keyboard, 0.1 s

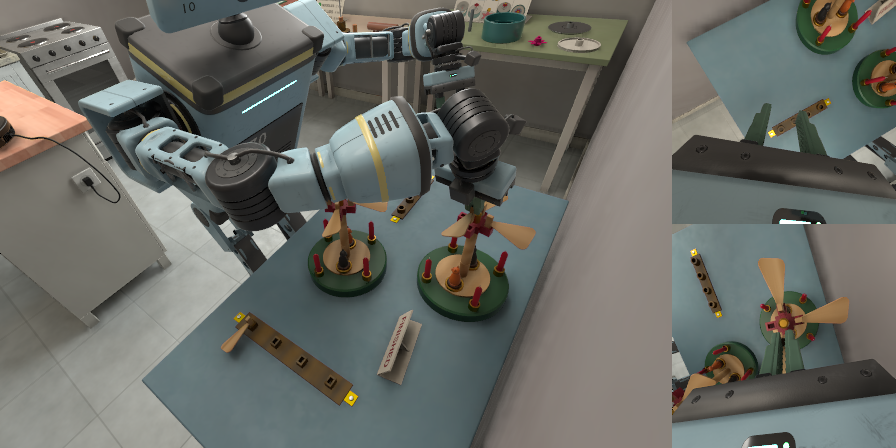R 206 437 469, 25 93 26, 73 0 -68, 6. L 249 458 811, 9 91 -41, -97 0 -22, 36. Base. Camera 700, -7 70 71, 99 10 0

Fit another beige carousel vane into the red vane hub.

R> f2 x6
